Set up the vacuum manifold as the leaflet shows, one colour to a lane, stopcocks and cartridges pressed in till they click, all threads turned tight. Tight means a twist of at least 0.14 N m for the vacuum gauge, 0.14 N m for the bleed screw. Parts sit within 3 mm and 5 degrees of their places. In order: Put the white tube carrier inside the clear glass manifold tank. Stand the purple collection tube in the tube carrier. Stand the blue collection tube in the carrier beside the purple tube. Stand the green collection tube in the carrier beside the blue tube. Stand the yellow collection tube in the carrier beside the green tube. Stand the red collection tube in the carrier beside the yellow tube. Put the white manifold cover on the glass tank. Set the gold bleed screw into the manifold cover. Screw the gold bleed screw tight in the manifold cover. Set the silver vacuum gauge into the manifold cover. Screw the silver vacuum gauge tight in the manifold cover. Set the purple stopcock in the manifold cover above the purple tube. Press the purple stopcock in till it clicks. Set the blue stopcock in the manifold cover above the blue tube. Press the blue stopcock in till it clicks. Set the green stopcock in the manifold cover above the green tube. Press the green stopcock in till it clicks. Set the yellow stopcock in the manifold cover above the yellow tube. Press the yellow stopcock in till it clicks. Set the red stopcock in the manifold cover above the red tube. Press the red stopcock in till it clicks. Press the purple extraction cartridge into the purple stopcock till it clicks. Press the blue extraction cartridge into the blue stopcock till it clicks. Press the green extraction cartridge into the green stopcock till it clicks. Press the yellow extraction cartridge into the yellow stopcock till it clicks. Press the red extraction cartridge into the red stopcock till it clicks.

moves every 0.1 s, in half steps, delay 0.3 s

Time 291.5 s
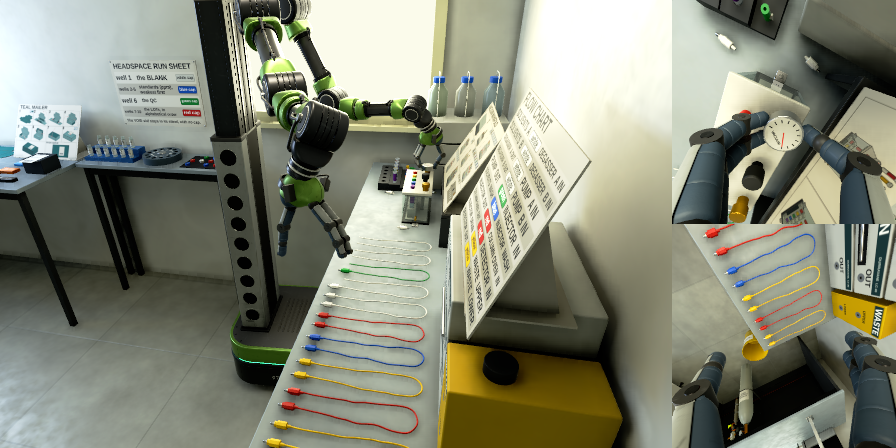C527 R487605430514595471586474456126t500425646i512574647m488574647e467549521 L584647650498600500600502494033t500526645i512476646m488476646e490592692

hold
hold
Lt500488497i500509498m500510498
Lt500495499i500504499m500504499
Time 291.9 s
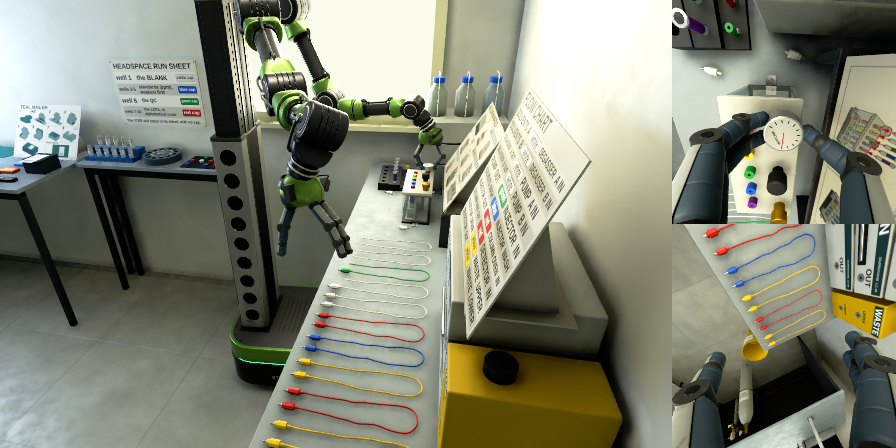C527 R487605430514595471586474456126t500425646i512574647m488574647e467549521 L584647650500600500597500474033t500526645i512476646m488476646e489592694

Lt500501500i500499500m500499500
L497496503500494500500t500502500i500498500m500498500
L497496503500456500500t500503500i500497500m500497500
L497498503500410500500t500503500i500496500m500496500
L496498502500372500500i500497500m500497500
L499498503500352500500t500502500
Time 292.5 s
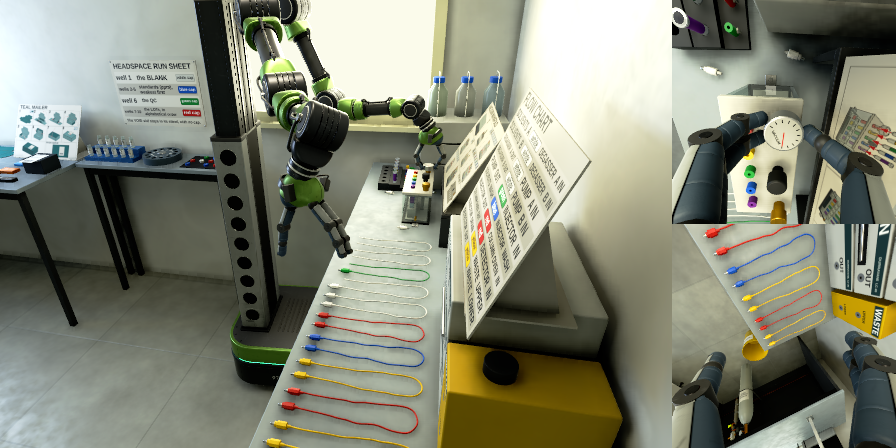C527 R487605430514595471586474456126t500425646i512574647m488574647e467549521 L584647650500600500597500475038t500529645i512474646m488474647e489592694

L501496502502346499500
L501496502501344497500
L501496502502342499500t500499500i500499500m500499500
L499496503502342499500t500499500i500498500
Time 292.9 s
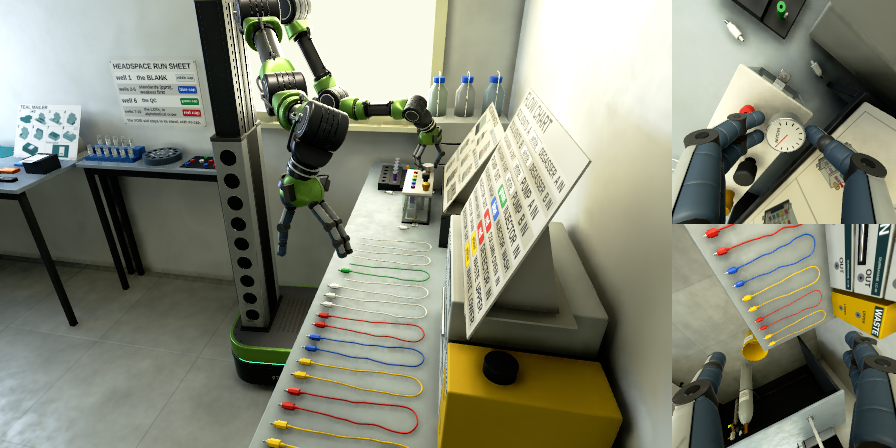C527 R487605430514595471586474456126t500425646i512574647m488574647e467549521 L583647650499600499587502549044t500532645i512471647m488471647e494588687

L500496504502342499500t500500501
L498496505503348501500t500501500m500499500
L496494506503386501500
L496494506503432501500
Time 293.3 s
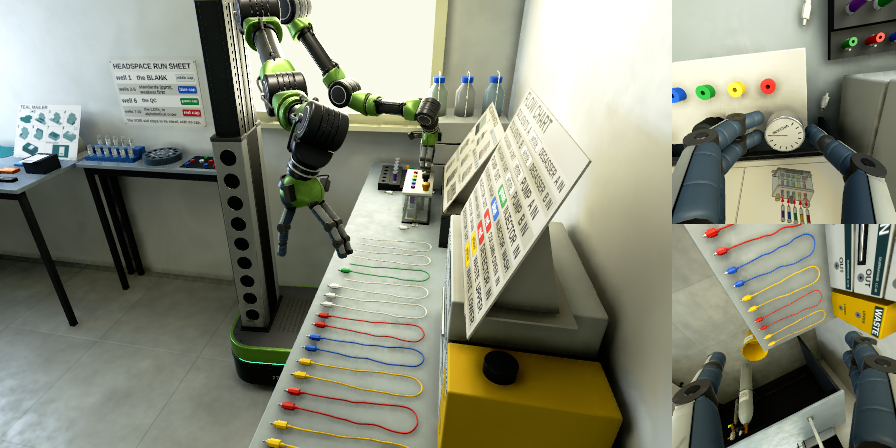C527 R487605430514595471586474456126t500425646i512574647m488574647e467549522 L584647650500600498519502598044t500531645i512470647m488470647e507578679

hold
hold
hold
hold
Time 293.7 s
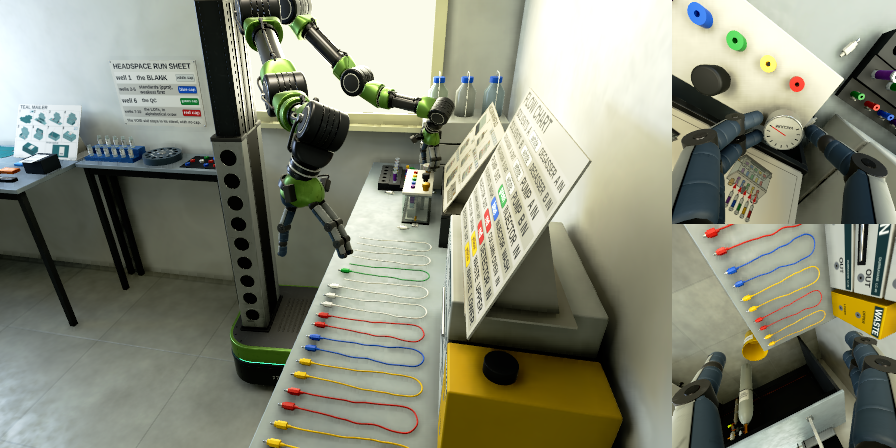C527 R487605430514595471586474456126t500425646i512574647m488574647e467549522 L584647650500600500469500595046t500532645i512469647m488470647e516569676

L497500503t500496500i500505500m500505500
hold
Lt500496500i500505500m500505500
Lt500496500i500505500m500505500
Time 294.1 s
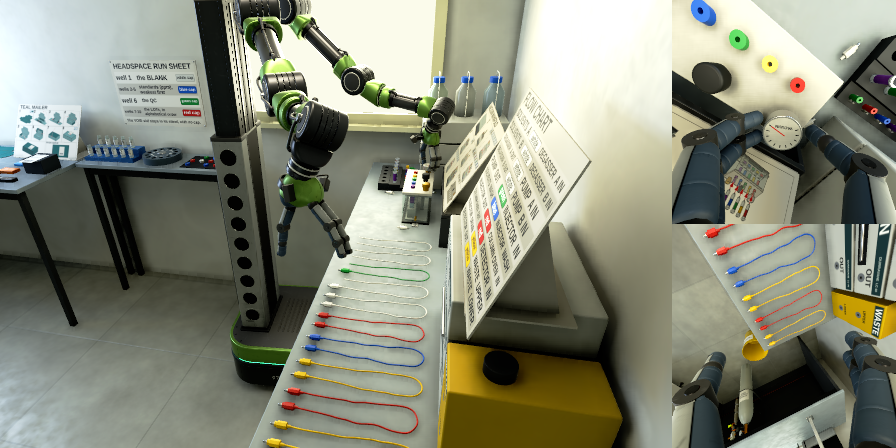C527 R486605430514595471586474456126t500425646i512574647m488574647e467549522 L584646650500600500469500595046t500532645i512469647m488470647e516569676

Lt500496500i500501500m500501500
L495498504500510500500t500496500
L497500503500548500500t500496499i500504499m500504499
L497500503500594500500t500492498i500509498m500509498
L498500501500632500500t500487496i500513497m500513497
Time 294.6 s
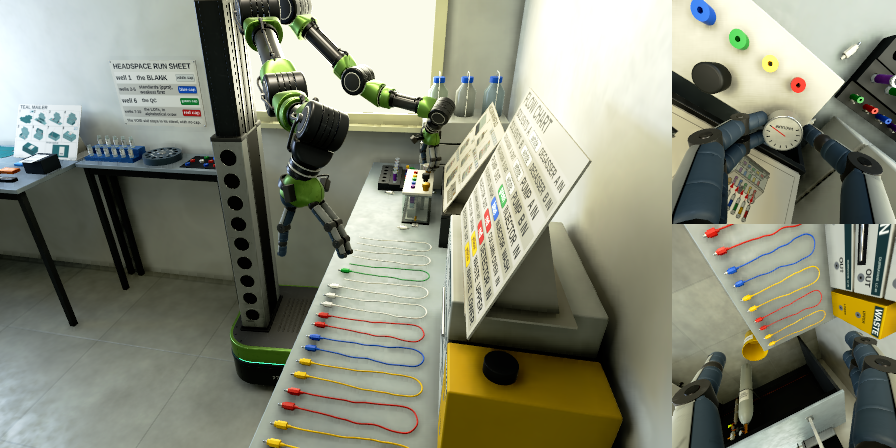C527 R487605430514595471586474456126t500425646i512574647m488574647e467549522 L584647650500600500469500595036t500527645i512474647m488474647e516569676

L497498503500650500500i500511497
L497498503502656499500t500486496i500511497m500512497
L497498503501658497500
L497498503501658497500
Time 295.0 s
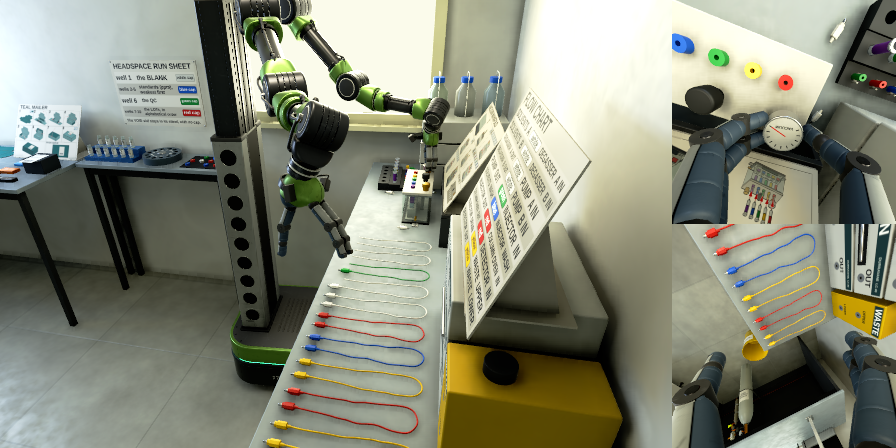C527 R487605430514595471586474456126t500425646i512574647m488574647e467549522 L584647650500600499517501599033t500526645i512476646m488476647e506579679

L497498503499658498500
L499498503498656496500
L499498503498650496500
L501498502497610495500
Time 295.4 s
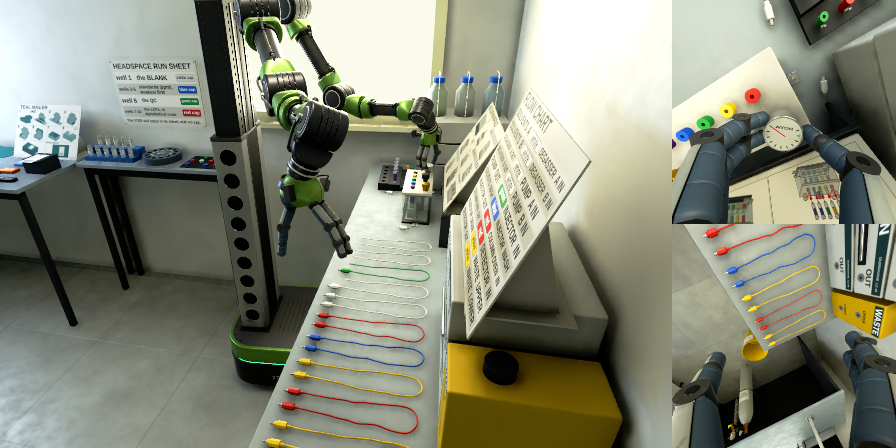C527 R487605430514595471586474456126t500425646i512574647m488574647e467549522 L584647650498600500586501552033t500526645i512476646m488476647e494589688

L501498502498564496500
hold
hold
hold
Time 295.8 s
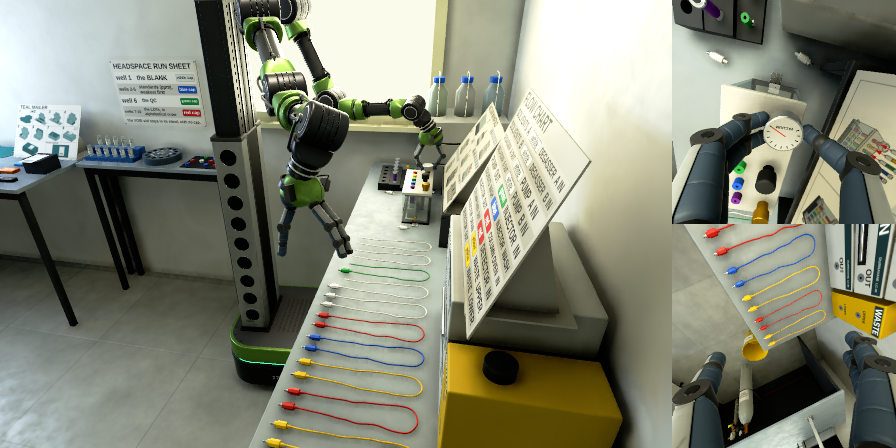C527 R487605430514595471586474456126t500425646i512574647m488574647e467549521 L584647650499600501598501480033t500526645i512476646m488476647e489592694

L499498503
Lt500492498i500506499m500506499
L497496503t500499500i500501500m500501500
Lt500501500i500499500m500499500
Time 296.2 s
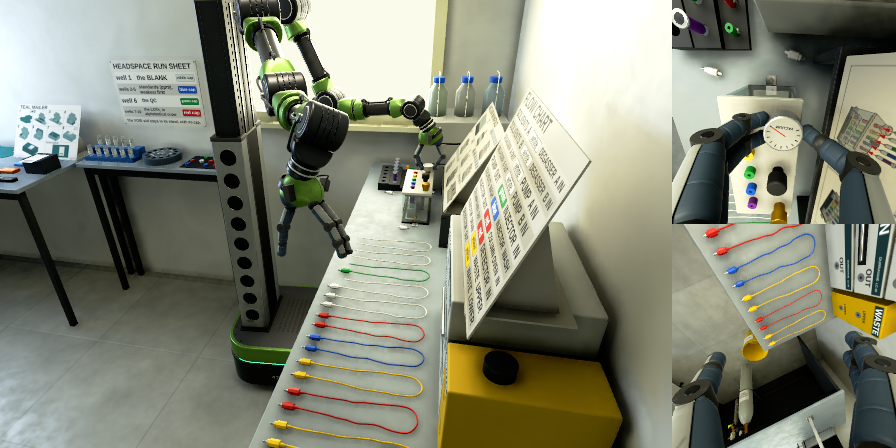C527 R487605430514595471586474456126t500425646i512574647m488574647e467549521 L584647650500600500596500474034t500526645i512476647m488475647e489592694

L497496503t500503500i500497500m500497500
L497496503500480500500t500503500i500496500m500496500
L497498503500438500500t500504500i500496500m500496500
L497498503500394500500i500496500m500496500
L499498503500364500500t500501500
L501496502499350498500
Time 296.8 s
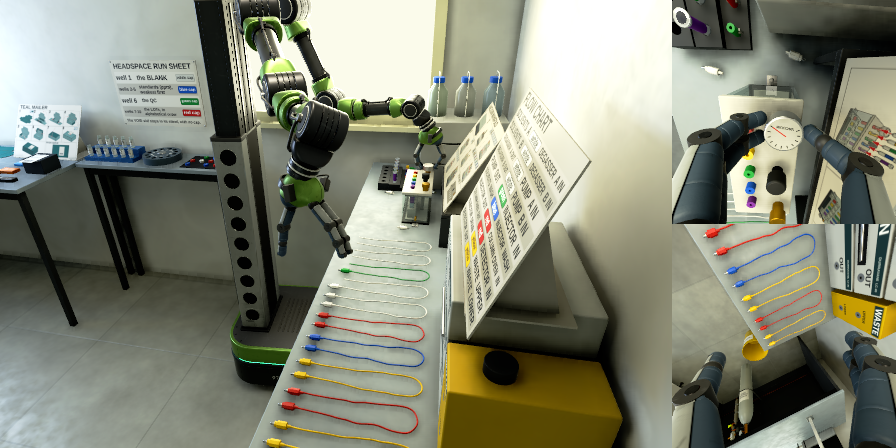C527 R487605430514595471586474456126t500425646i512574647m488574647e467549521 L584646650499600500599501483041t500530645i512472647m488472647e489592693

L501496502501344497500
L501496502501342497500
L500496504504342498500
L499496503502344499500t500501500
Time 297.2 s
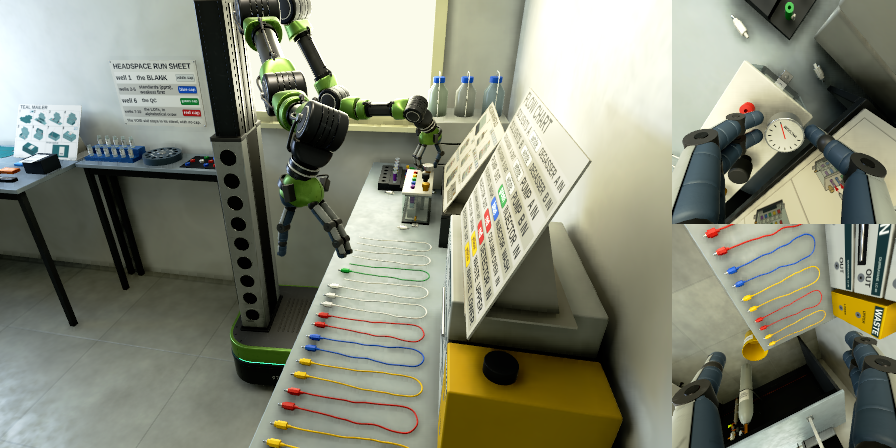C527 R486605430514595471586474456126t500425646i512574647m488574647e467549521 L583647650498600499588502547045t500532645i512469647m488469647e493589689

L497496503503344501500
L498494505503362501500
L496494506503404501500
hold
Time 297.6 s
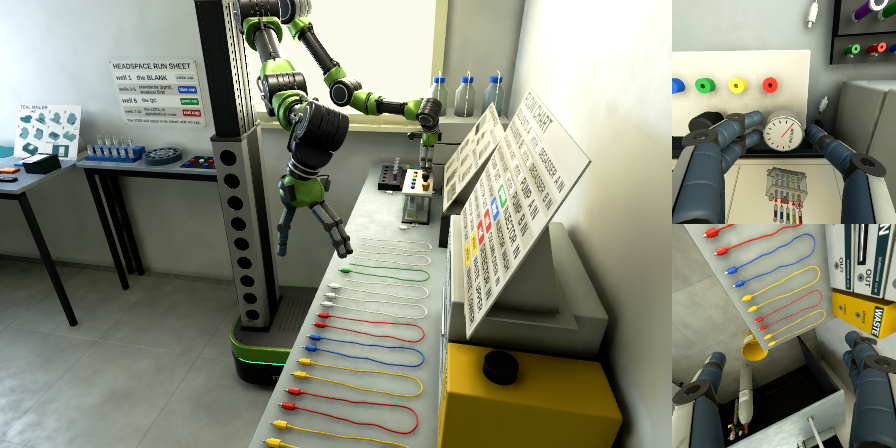C527 R487605430514595471586474456126t500425646i512574647m488574647e467549522 L584647650500600499522501598045t500532645i512469647m488469647e505580680

hold
hold
hold
L499500503t500498500i500503500m500503500
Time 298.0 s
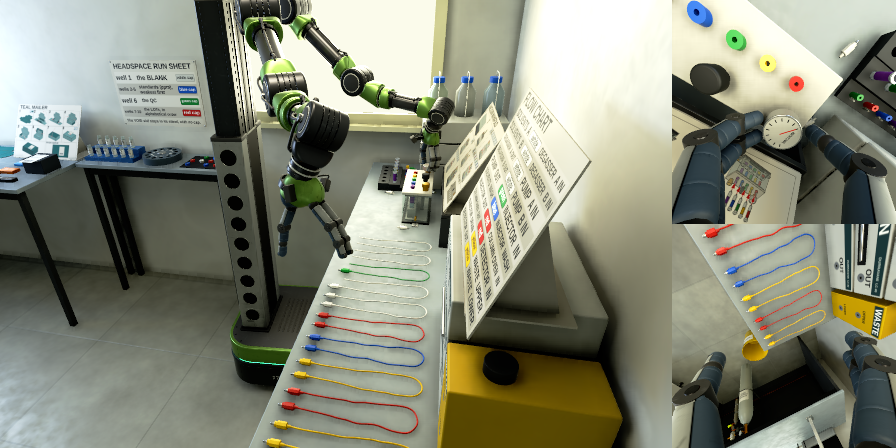C527 R487605430514595471586474456126t500425646i512574647m488574647e467549522 L583646651500600500470500595046t500532645i512469647m488469647e516569676

Lt500495500i500505500m500506500
Li500505500
L499500503t500495500i500505500m500506500
Lt500495500i500501500m500506500
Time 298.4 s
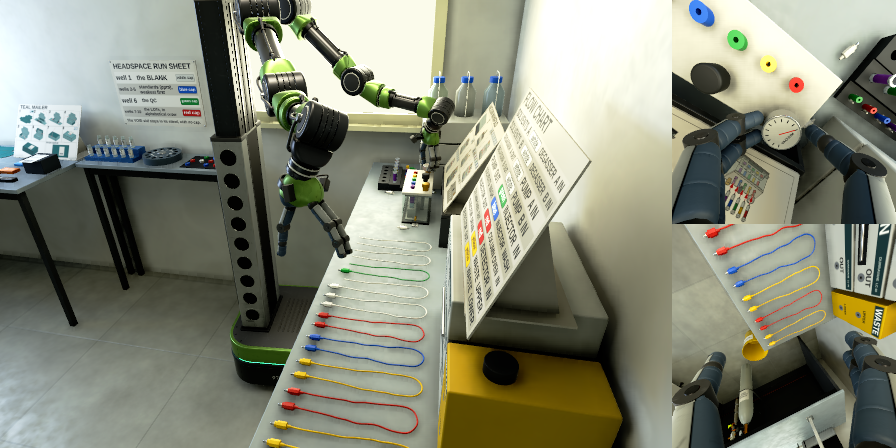C527 R486605430514595471586474456126t500425646i512574647m488574647e467549522 L584647650500600500470500595043t500531645i512471647m488471647e516569676

L497498503500508500500t500499500m500502499
L497498503500548500500t500495498i500505498m500505498
L497500503500594500500t500490497i500509498m500509497
L496500502500632500500m500508498
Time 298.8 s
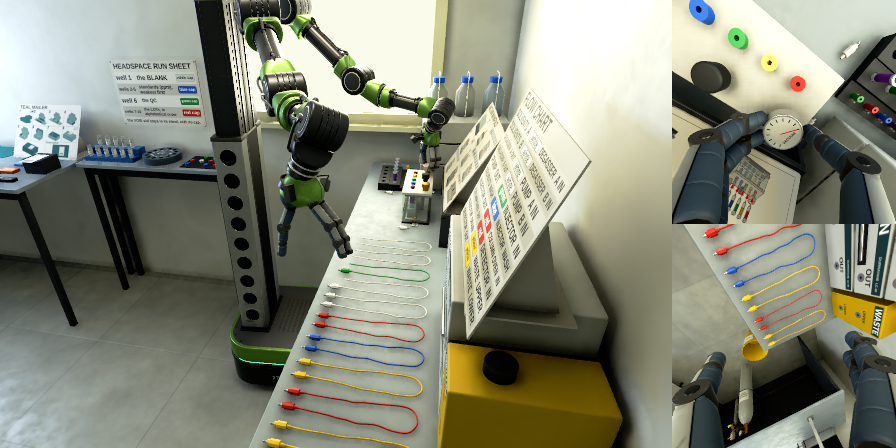C527 R487605430514595471586474456126t500425646i512574647m488574647e467549522 L584647650500600500470500595036t500527646i512473647m488475648e516568676

L497498503499648498500t500489497i500509498m500508498
L497498503501656497500t500488497i500510498m500509498
L497498503501658497500t500487496i500511497m500510497
L497498503501658497500t500487496
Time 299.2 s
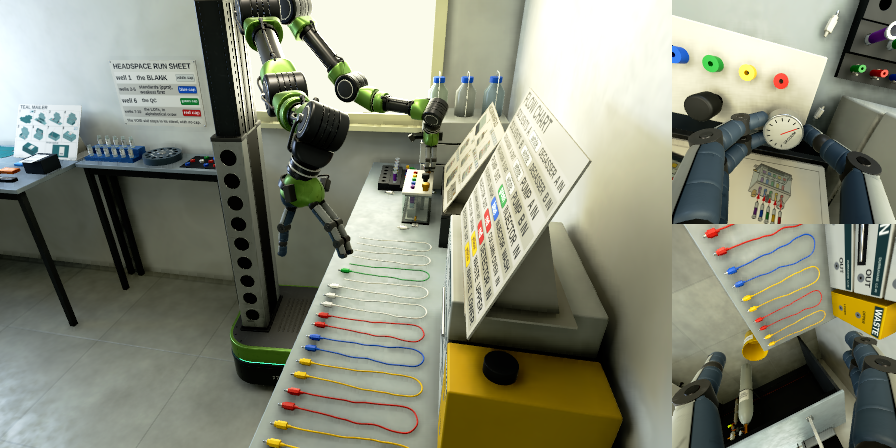C527 R487605430514595471586474456126t500425646i512574647m488574647e467549522 L584647650499600499518501598034t500526645i512475646m488476646e510575678

L497498503499656498500
L499498503499654498500
L500498504498648496500
L500498504497610495500
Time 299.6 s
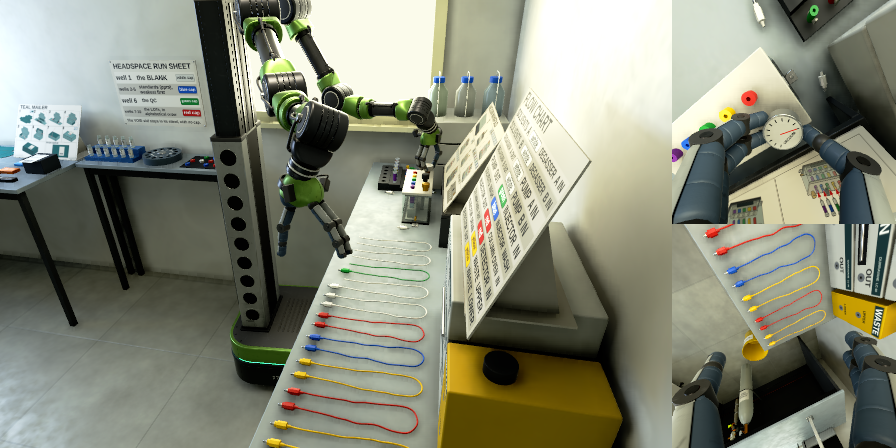C527 R487605430514595471586474456126t500425646i512574647m488574647e467549521 L584647650498600500591502542033t500526645i512475646m488476646e494589688

L500496504497564495500
hold
hold
hold
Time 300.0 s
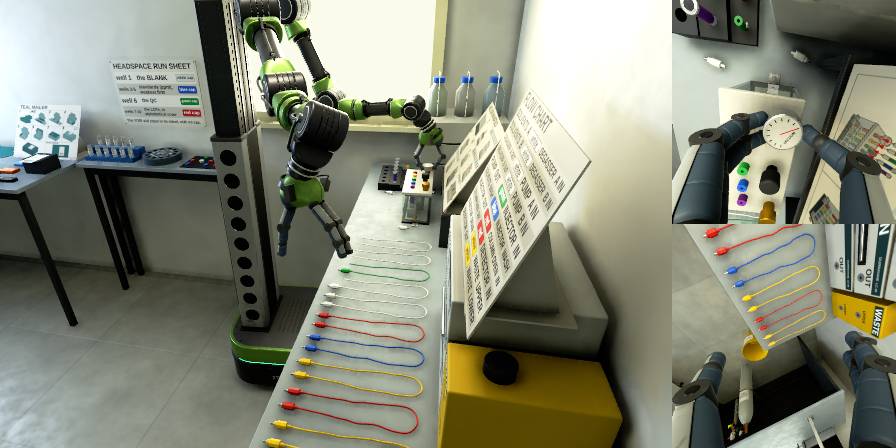C527 R486605430514595471586474456126t500425646i512574647m488574647e467549521 L584647650500600500597500477033t500526645i512475646m488476646e489592694

hold
hold
Lt500493498i500506498m500506498
Lt500499500i500501500m500501500
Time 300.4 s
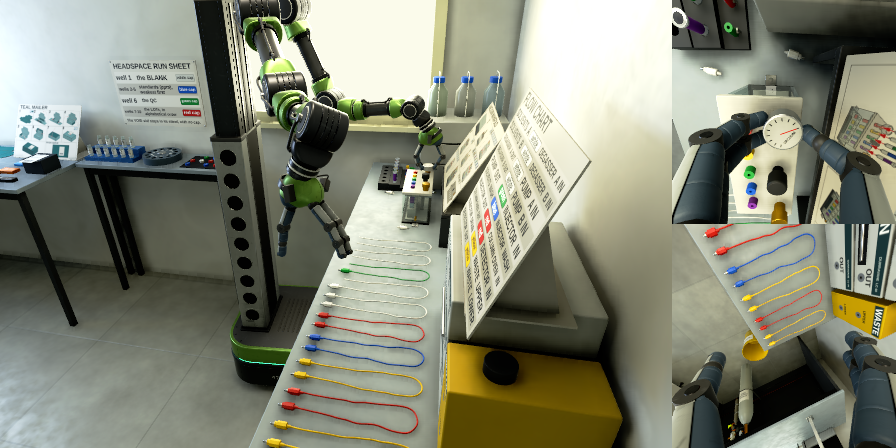C527 R487605430514595471586474456126t500425646i512574647m488574647e467549521 L584647650500600500596500474033t500526645i512475646m488476646e489592694

Lt500501500i500499500m500499500
L498496505498494501500t500503500i500497500m500497500
L498496505498460501500t500504500i500496500m500496500
L497498503499420503500
L498498501500386500500m500497500
L498498501502372499500m500497500
L501496502501366497500t500501500i500499500
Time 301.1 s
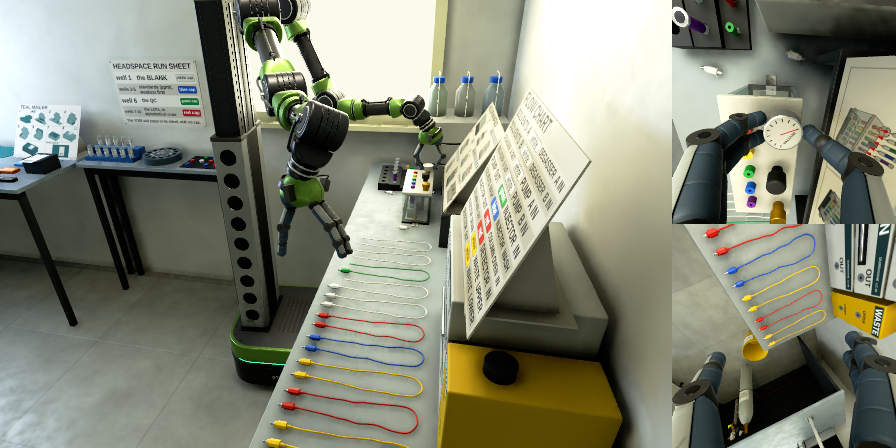C527 R487605431514595471586474456126t500425646i512574647m488574647e467549522 L584647651500600500599500483041t500530645i512471647m488472647e489592693

L501496502501372497500
L502496504501406497500
L500496504502446499500
hold
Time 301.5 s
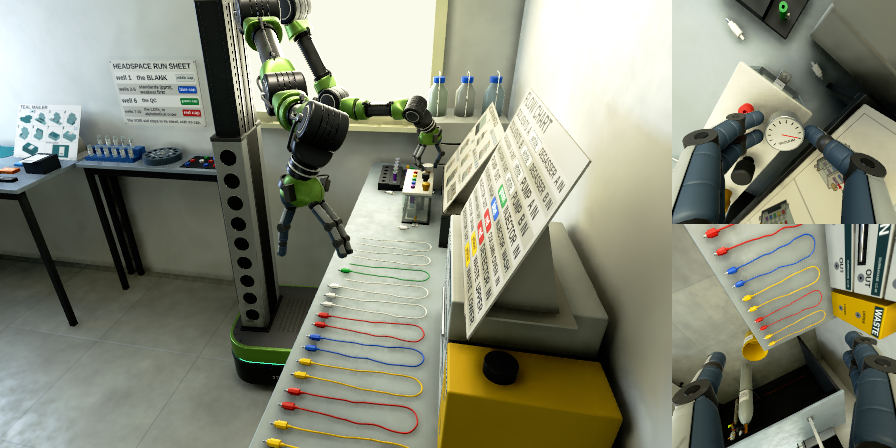C527 R487605430514595471586474456126t500425646i512574647m488574647e467549521 L583647650499600499587501549044t500531645i512470647m488469647e495588686

hold
hold
L498498501
L497500499t500496500i500505500m500505500
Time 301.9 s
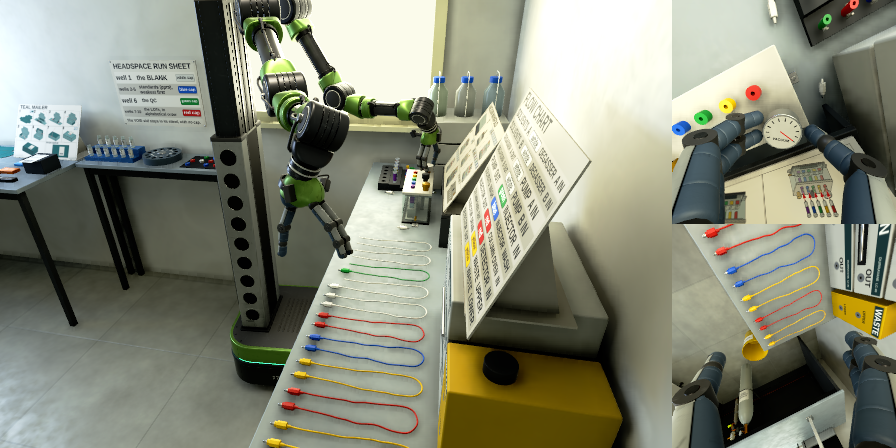C527 R487605430514595471586474456126t500425646i512574647m488574647e467549522 L584646651500600500567500574045t500531645i512469647m488469647e498585684

L499502498
Lt500496500i500505500m500505500
Lt500496500i500505500m500505500
L498500501t500501500i500505500m500505500
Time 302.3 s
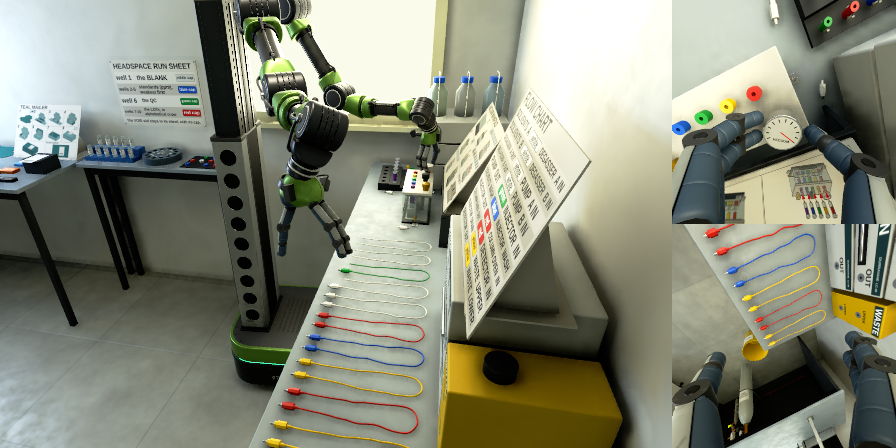C527 R486605430514595471586474456126t500425646i512574647m488574647e467549522 L584646651500600500567500574044t500531645i512470647m488470647e499585684

Li500500499m500505500
L498500501500522500500t500497499i500503499m500502499
L499500503500560500500t500490497i500506498m500505498
L499500503500598500500t500484496i500510498m500508497
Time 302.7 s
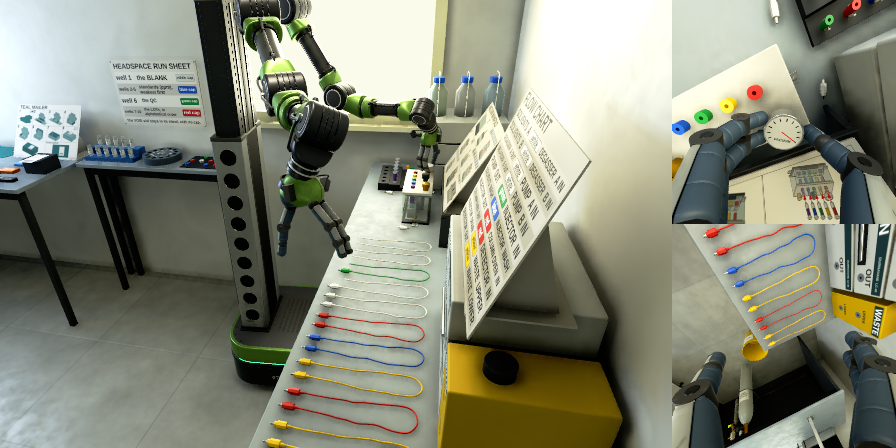C527 R486605430514595471586474456126t500425646i512574647m488574647e467549522 L584647650500600500567500574037t500529645i512475647m488476647e499585683

L497500503499622498500i500511497m500509497
L496498502499632498500
L496500502497634499500
L499498503498612496500
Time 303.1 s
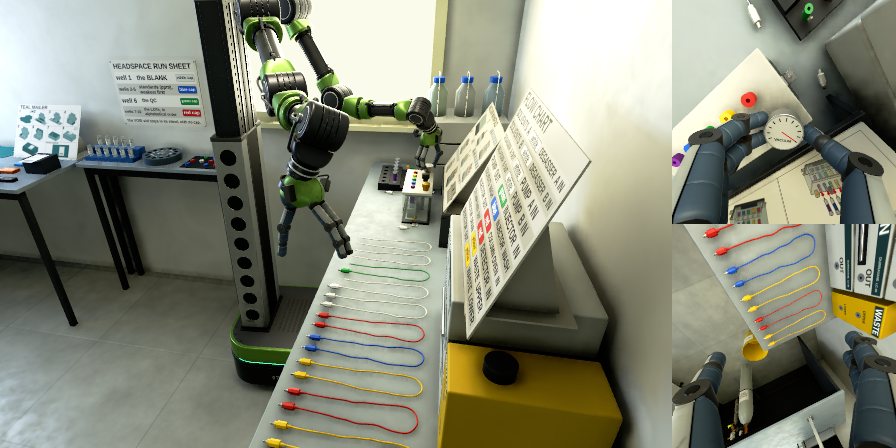C527 R487605430514595471586474456126t500425646i512574647m488574647e467549522 L584647650499600500591501541034t500527645i512475646m488477646e494589688

L501498502498574496500
hold
hold
hold
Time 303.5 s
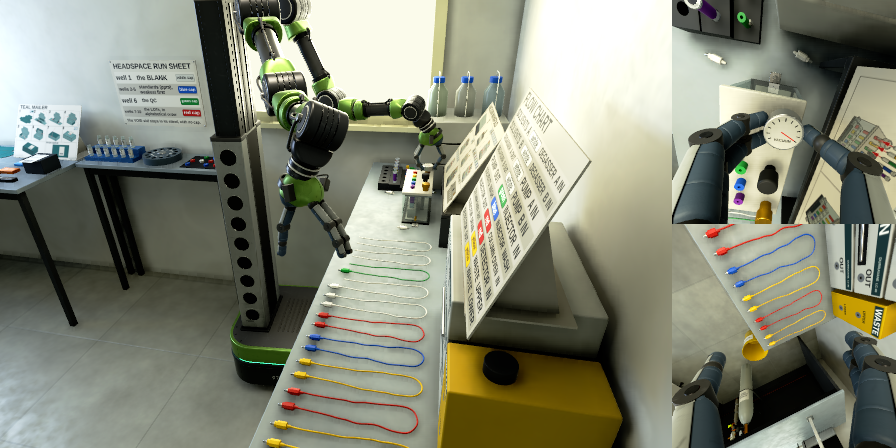C527 R486605430514595471586474456126t500425646i512574647m488574647e467549521 L584647650500600500598500479034t500526645i512475646m488476646e489592693

hold
Lt500490497i500508498m500507498
L497496503t500497499i500503499m500502499
Lt500501500i500499500m500499500
L497496503500492500500t500502500i500498500m500498500
L497498503500460500500t500503500i500497500m500497500
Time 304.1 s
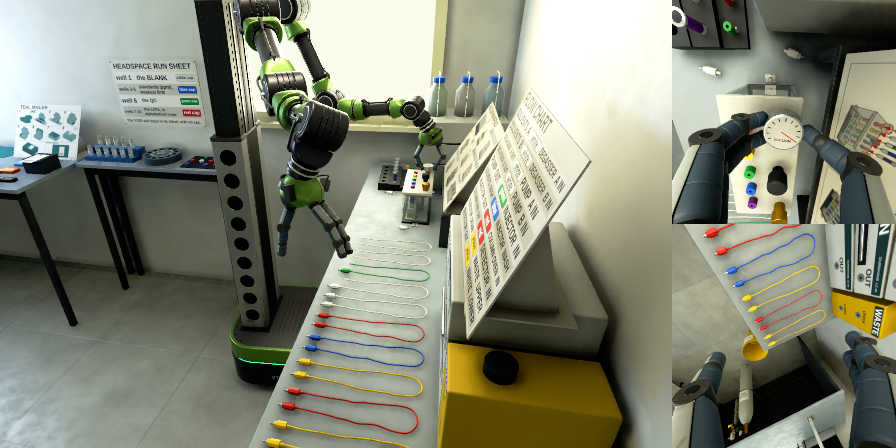C527 R487605430514595471586474456126t500425646i512574647m488574647e467549521 L584647650500600500596500473035t500527645i512474646m488476646e489592694

L497498503500420500500t500503500i500497500m500497500
L497498503500390500500
L499496503500374500500
L501496502499368498500
L501496502501374497500
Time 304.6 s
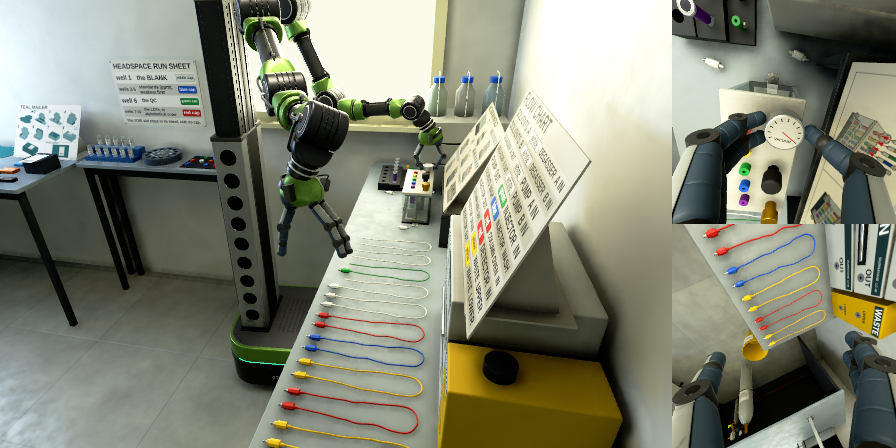C527 R487605431514595471586474456126t500425646i512574647m488574647e467549521 L583647650499600500600501497041t500531645i512471646m488473646e490591691

L502496504501406497500
Li500499500m500498500
Lm500497500
L497498503
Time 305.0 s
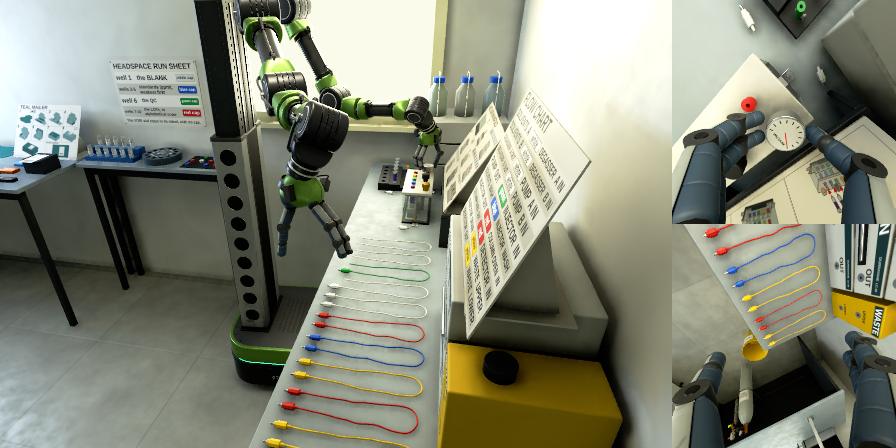C527 R487605430514595471586474456126t500425646i512574647m488574647e467549521 L584647650499600499583501556043t500531645i512471646m488472646e495588686

Li500499500
hold
Lt500496500i500505500m500504500
L498502501i500505500
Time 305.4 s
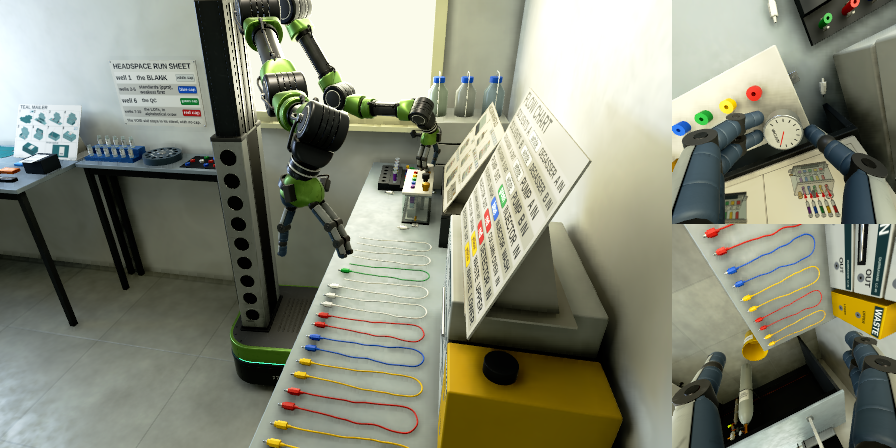C527 R487605430514595471586474456126t500425646i512574647m488574647e467549522 L584647650500600500568500573044t500531645i512470646m488470646e498585684

L497502503m500504500
L497502503t500496500i500504500m500504500
Lt500502500i500504500m500504500
Li500505500m500504500
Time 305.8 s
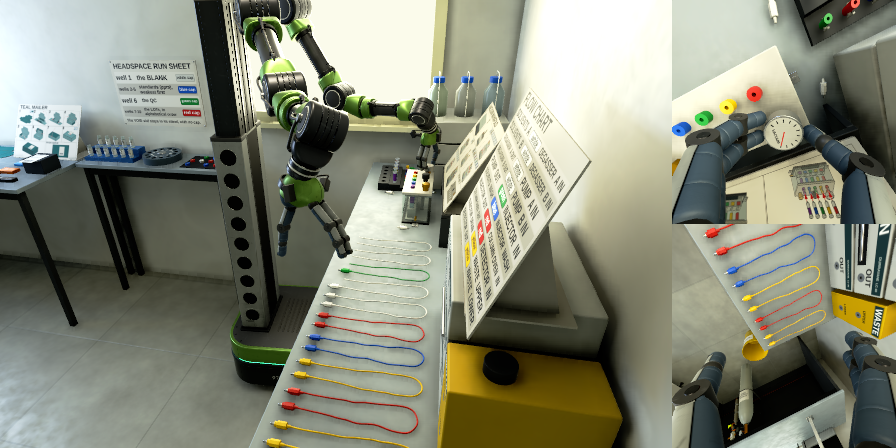C527 R487605430514595471586474456126t500425646i512574647m488574647e467549522 L584647650500600500568500573038t500528645i512474646m488473646e498585684

L496500502500522500500t500497500i500502500m500502500
L499500503500560500500t500488497i500507498m500507498
L499500503500598500500t500481495i500512496m500511497
L499498503500620500500t500482494i500513495m500512496
L496498502499628498500t500482494i500514495m500513496
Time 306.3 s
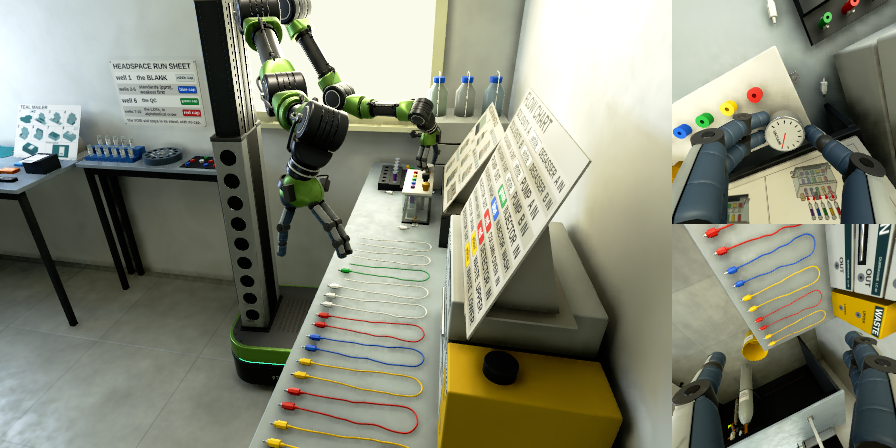C527 R486605430514595471586474456126t500425646i512574647m488574647e467549522 L584647650500600500572500570036t500529645i512476647m488475646e498586684

L498498501499632498500t500483495i500514496
L498498501498610496500
L501498502498572496500m500513496
hold
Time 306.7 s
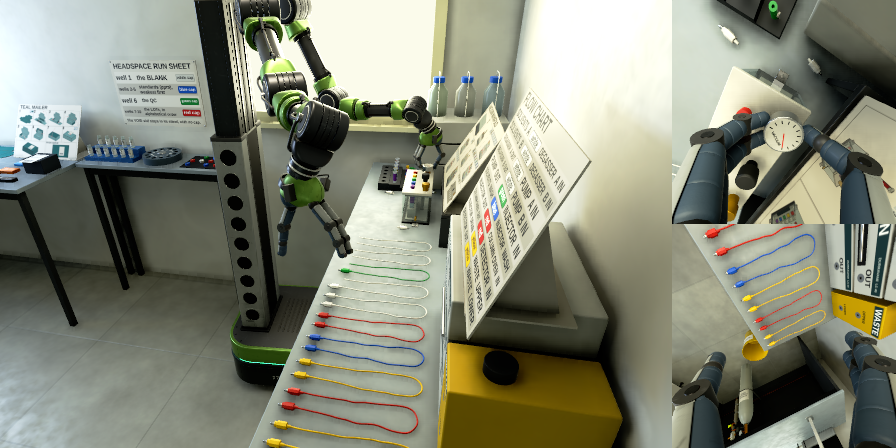C527 R487605431514595471586474456126t500425646i512574647m488574647e467549522 L584647650499600500599501514033t500526644i512477646m488476646e492590690

hold
L498498501500506500500
hold
hold
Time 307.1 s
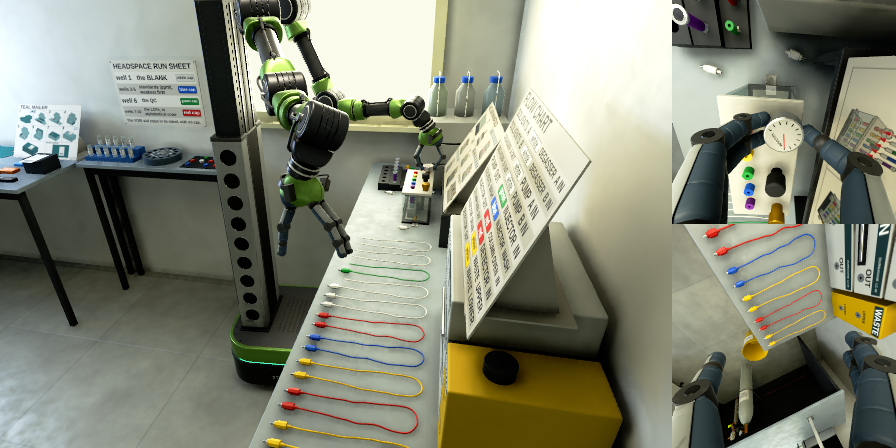C527 R487605430514595471586474456126t500425646i512574647m488574647e467549521 L584647650500600500597500475033t500527645i512477646m488476646e489592694

Lt500487496i500510497m500510497
Lt500495499i500504499m500503499
Lt500501500i500499500m500499500
Lt500502500i500498500m500498500
L497498503t500503500i500497500m500497500
Lt500503500i500497500m500497500
hold
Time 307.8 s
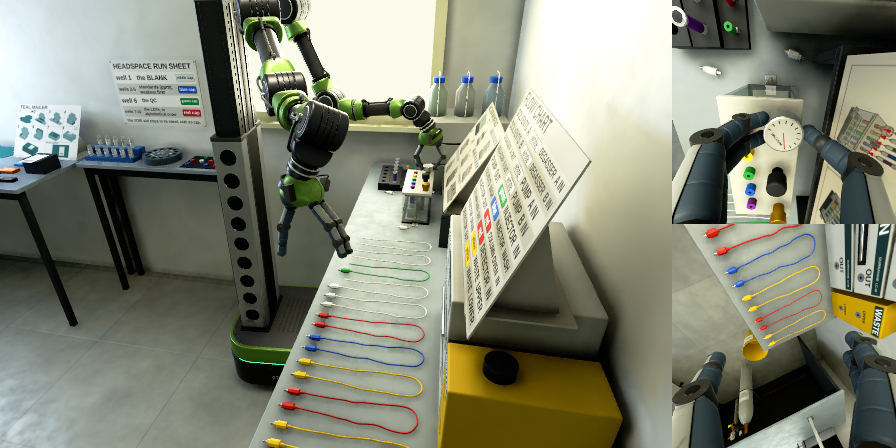C527 R487605430514595471586474456126t500425646i512574647m488574647e467549521 L584647650500600500597500474037t500529645i512475646m488474646e489592694

Lt500501500i500496500m500497500
hold
hold
Lt500501500m500499500
L496496502
